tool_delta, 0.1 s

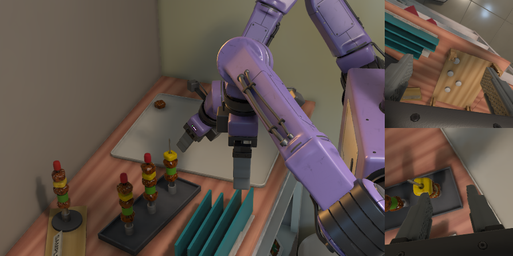R -29 921 1312, -41 84 36, 66 0 75, 48. L 73 687 901, 0 100 0, -11 0 -99, 94. Base. Camera 1089, -1 56 83, 100 3 0

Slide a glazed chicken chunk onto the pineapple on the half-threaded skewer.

R528559529495499506500 L499498500500500500500
